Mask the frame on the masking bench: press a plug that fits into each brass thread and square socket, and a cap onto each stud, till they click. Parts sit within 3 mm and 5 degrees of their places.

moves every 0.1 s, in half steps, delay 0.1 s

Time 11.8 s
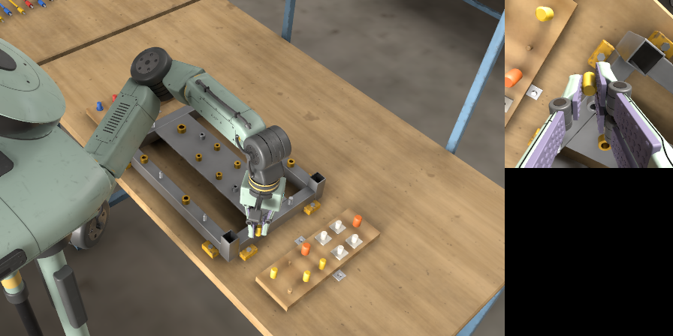C547 R517761451501600500402501522013e459713517

R405482547e404512536
R409484545e406516531
R415490543e412520525
R432502533
R452512524
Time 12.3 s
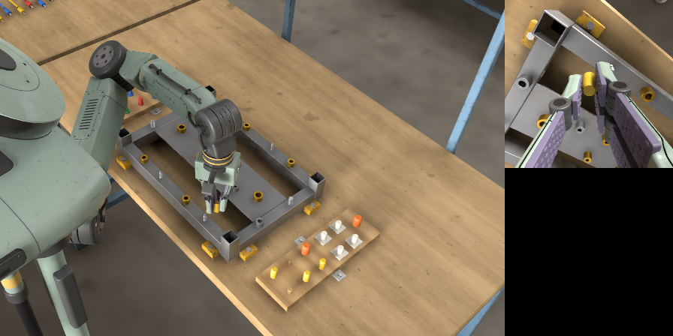C547 R494757463501600500402501522013e435717525

R477512512
hold
hold
R500500500
hold
hold
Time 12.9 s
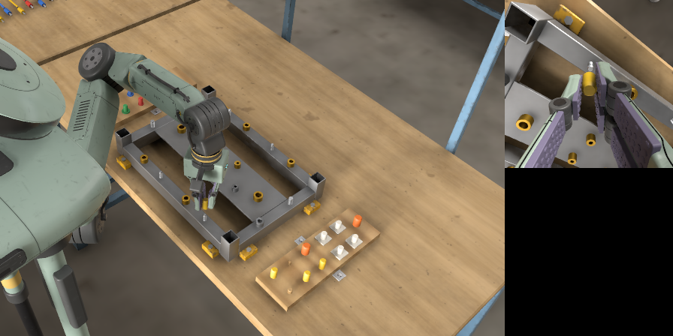C547 R489758465500600500402500522013e428720527

R498522500
R498542500
R498550500
R500542500
R500538500
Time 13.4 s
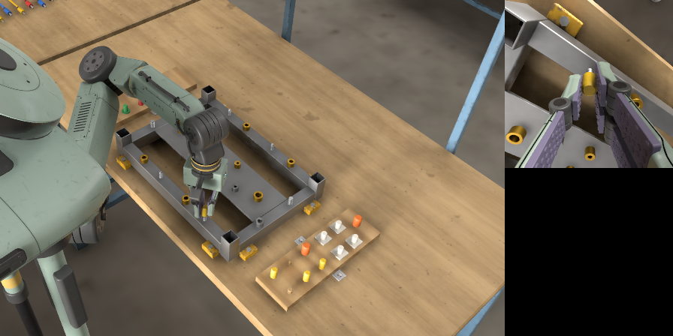C547 R489766465500600500402500522013e428723528

R500534500
R500522500
hold
hold
hold
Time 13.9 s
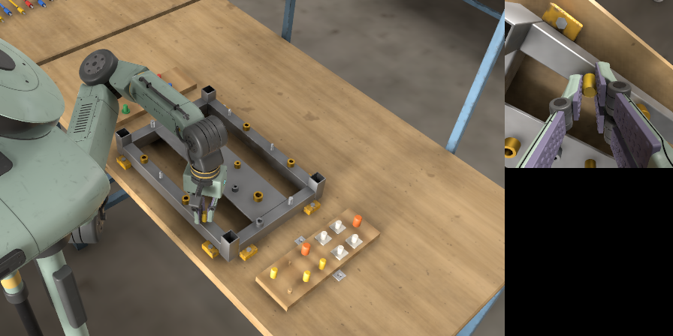C547 R489771465500600500402500522012e428726529

R500506502
R500502502500500502512
R500500502
R500500502500500500500
hold
R500496500500500500505
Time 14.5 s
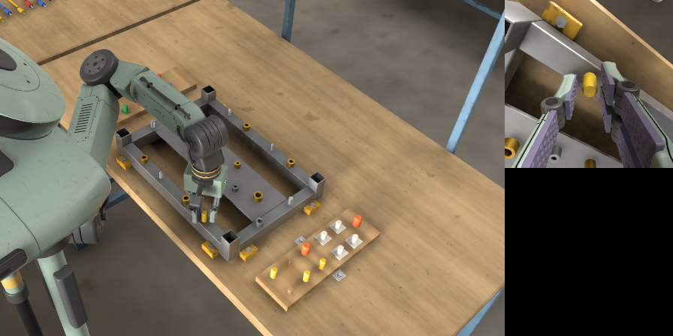C547 R489771465500600500402500522024e428726529

R500476500
R504456496
R521450482
R543460465
R562480449
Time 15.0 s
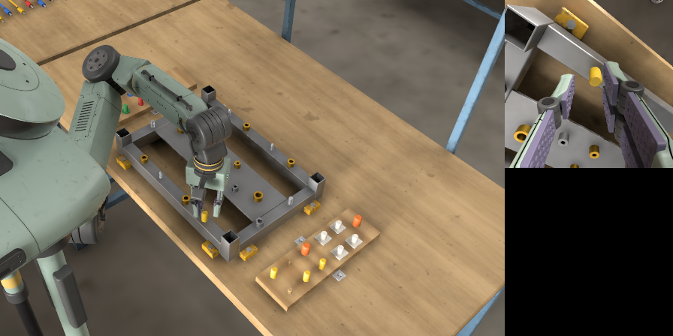C547 R492762463500600500402500522029e430722528

R574496440
R577504436
R577506436
R579506434e591476453
R577508436e586486451
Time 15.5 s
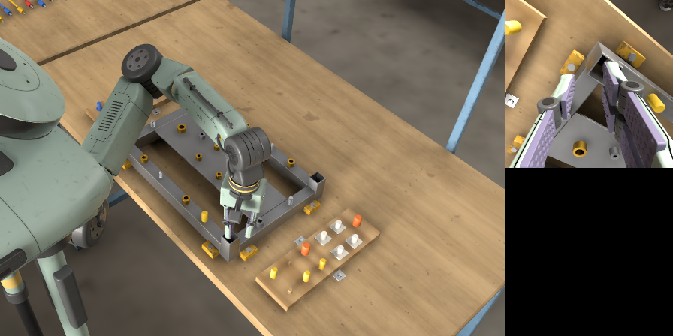C547 R511762447499600500402499522029e454713519

R573510438e593520457
R570516442e587532459
R555524456
R536526471
R517518487
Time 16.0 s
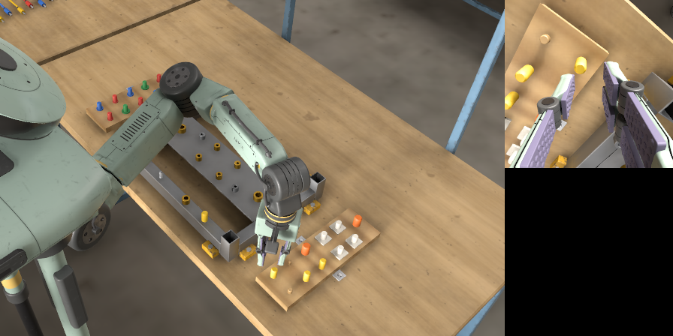C547 R527765433499600500402499522029e476715507

hold
hold
hold
hold
hold
R500520500
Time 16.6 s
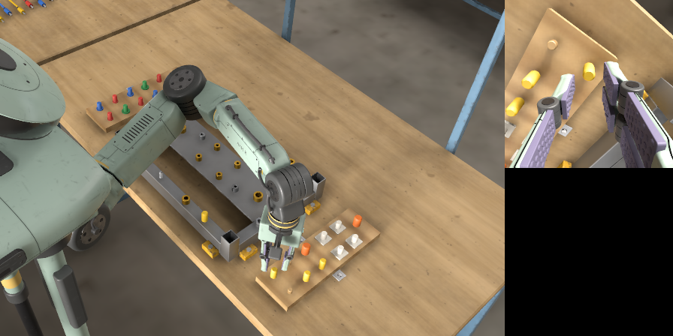C547 R529767432500600500402500522029e478716506

R500540500
R500544500
R500534500500500500471
R500520500
hold
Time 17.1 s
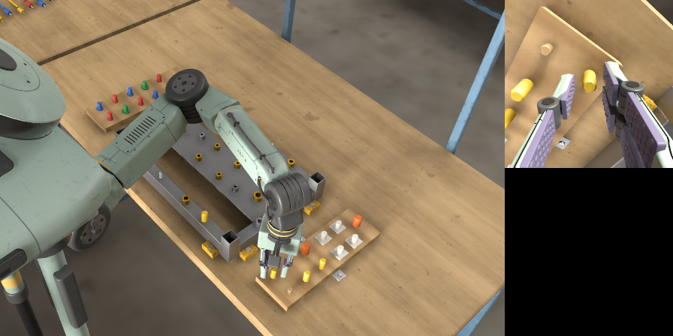C547 R529775432500600500402500522029e479720507

R500502500
hold
hold
hold
hold
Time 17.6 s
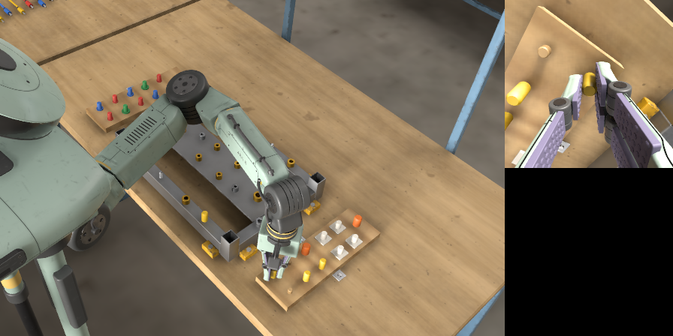C547 R529776432500600500402500522013e479721507

R500476500
R500454506
R500446530
R501456560e458484525
R501470588
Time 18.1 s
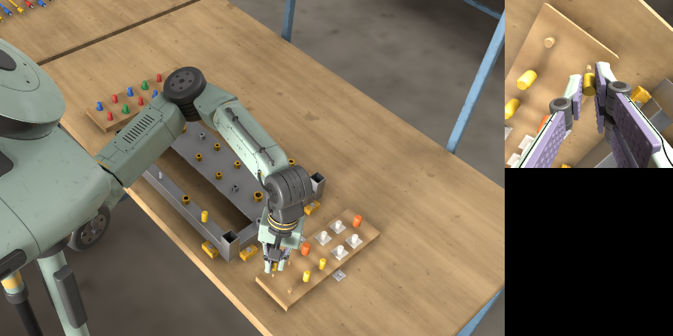C547 R529768434500600500402500522012e477718508

R500480602
R501488610
R501490612
R501490612
R501490610e446508528
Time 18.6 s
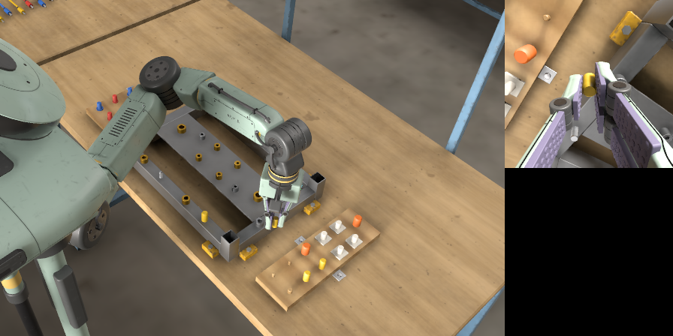C547 R529763460500600499402500522012e462720518

R501488612e448506524
R501488610e453506520
R501490612e453490512
R501490610e454476506
R501488610e462482505
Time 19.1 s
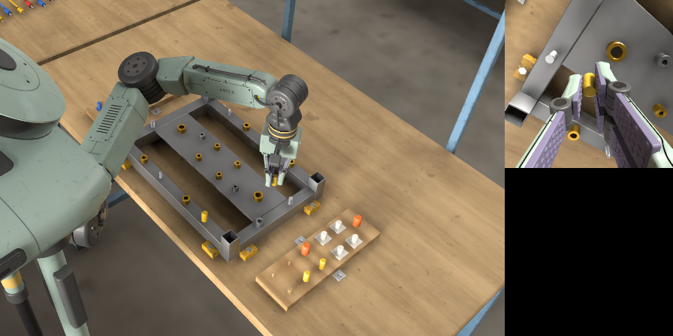C547 R529760492499600499402499522012e447720524

R500488608e474498506
R500492606e482504505
R502494598e488508505
R500500580e494508504
R500506556e496506502
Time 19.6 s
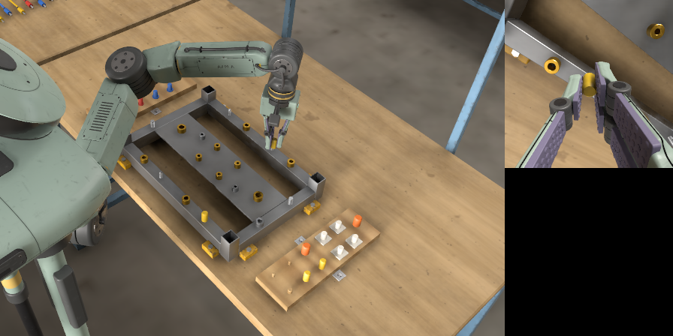C547 R529757517500600499402500522012e443721525

R500508530
hold
hold
hold
R502522498
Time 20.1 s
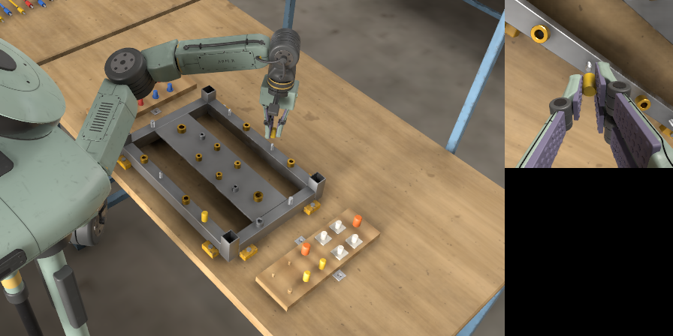C547 R529758525500600500402500522012e442722526

R502542498
R502550500
R500544500
R500540498e492514505
R500536500
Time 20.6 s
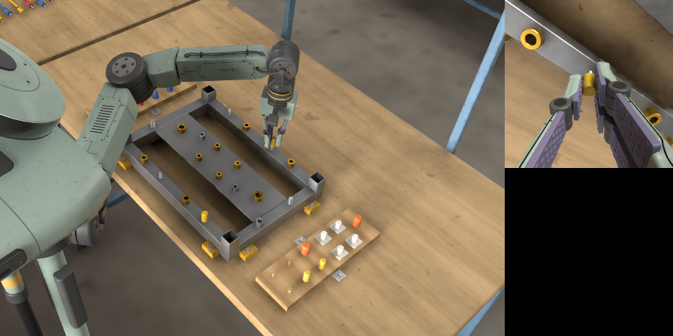C547 R530767524500600500402500522012e442727527

R500522500
hold
hold
R500508500
R500502500498500500512
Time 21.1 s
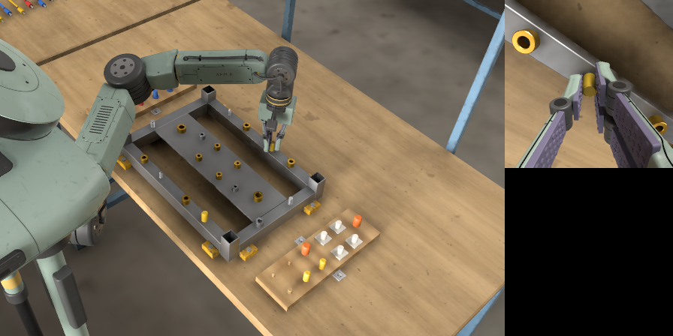C547 R529770524500600500402500522012e441727527

R500500498
hold
R500498500
R500494502500500500505
R500474502
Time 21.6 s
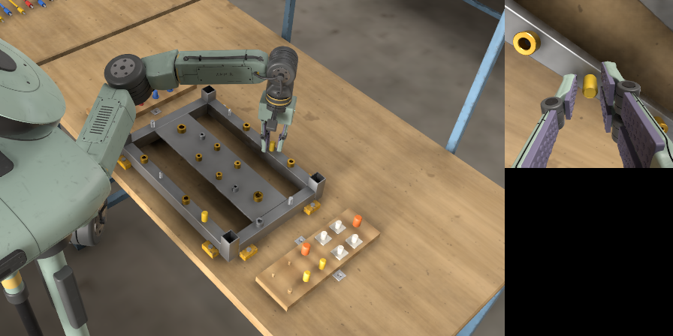C547 R529770524500600500402500522025e441728527

R504452496
R520450470
R538462443e545474482
R552482424e556476478
R559496413
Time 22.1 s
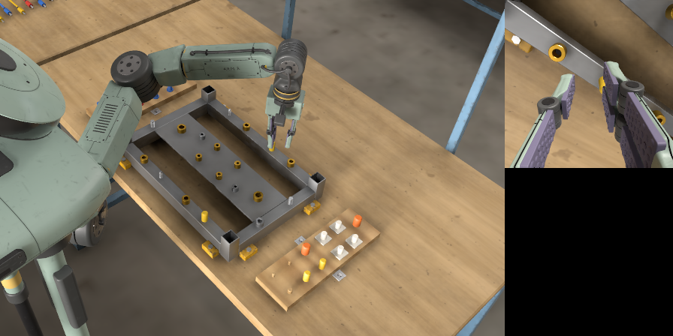C547 R535761517500600500402500522029e446723525

R561504407
R563506405
R561506409e571494464
R561506407e571494460
R559506409e571494456
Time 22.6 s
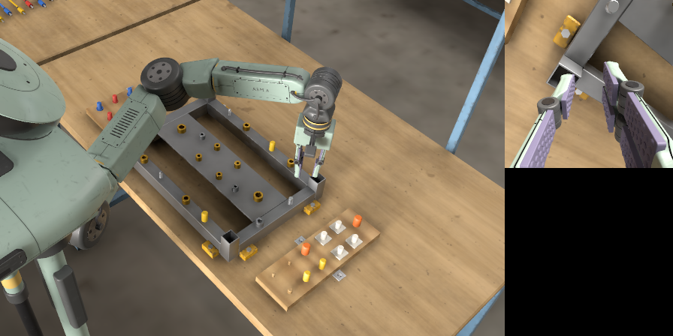C547 R550762493500600500402500522029e464721517

R561506407e572498450
R559508413e568500449
R554512420e560504451
R543520436
R529526456
